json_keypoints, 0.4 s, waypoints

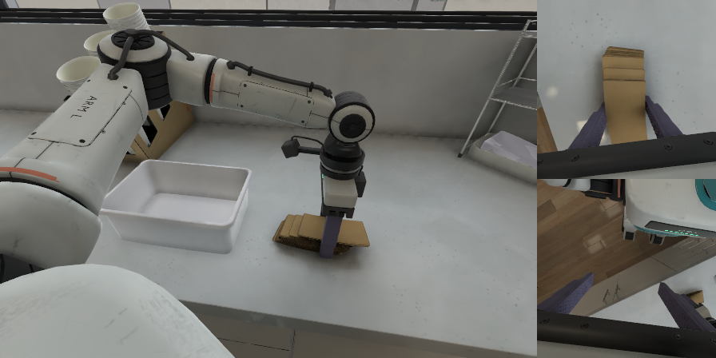R 273 -135 358, 0 0 -100, 0 100 0, 128. L 464 228 12, 0 0 -100, 80 60 0, 67. Base. Head 45 36. Camera 132 62 412, 57 57 -58, 71 -71 0
{"right": {"points": [273.0, -135.1, 477.7, 273.1, -209.1, 357.7, 273.1, -61.1, 357.7]}, "left": {"points": [463.7, 227.9, 132.1, 498.2, 254.1, 12.1, 429.0, 202.2, 12.0]}, "base": [0.0, 0.0, 0.000], "head": [0.786, 0.624]}

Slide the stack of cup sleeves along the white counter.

{"right": {"points": [273.5, -135.1, 477.5, 273.5, -209.1, 357.5, 273.5, -61.1, 357.5]}, "left": {"points": [464.0, 227.1, 130.1, 510.0, 261.9, 10.1, 417.4, 192.9, 10.1]}, "base": [-0.2, -0.1, 0.000]}
